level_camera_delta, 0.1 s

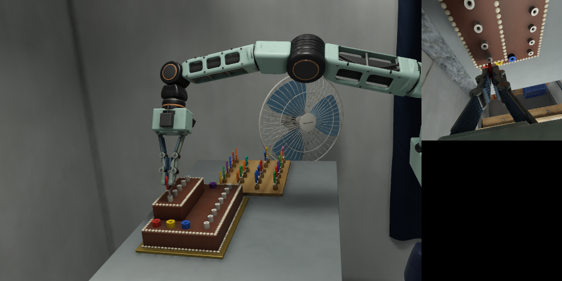R -143 375 1010, -13 90 -42, 96 1 -27, 6. Base. Camera 539, -2 27 96, 100 8 0

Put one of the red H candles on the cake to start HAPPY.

R500506500500500500494 B500500500
